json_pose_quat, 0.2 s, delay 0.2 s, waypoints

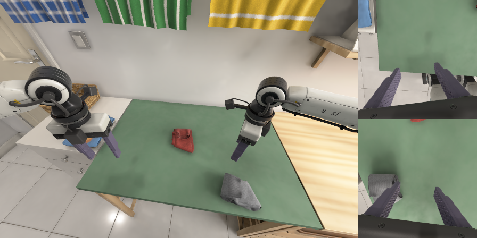R 428 -229 902, 0 1 -100, 85 -52 0, 77. L 380 251 948, 0 0 -100, 6 -100 0, 76. Base. Head 0 45. Camera 151 0 1342, 71 0 -71, 0 -100 0
{"right": {"position": [0.428, -0.229, 0.902], "rotation": [0.003, -0.872, -0.489, -0.001], "gripper": 0.077}, "left": {"position": [0.380, 0.251, 0.948], "rotation": [0.000, 0.999, 0.032, 0.001], "gripper": 0.076}, "base": [0.000, 0.000, 0.000], "head": [-0.001, 0.783]}

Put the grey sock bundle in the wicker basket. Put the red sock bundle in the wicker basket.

{"right": {"position": [0.428, -0.227, 0.902], "rotation": [0.001, -0.869, -0.495, 0.000]}, "left": {"position": [0.379, 0.252, 0.948], "rotation": [0.002, 0.999, 0.035, 0.002]}, "base": [-0.006, 0.000, -0.054], "head": [-0.003, 0.781]}
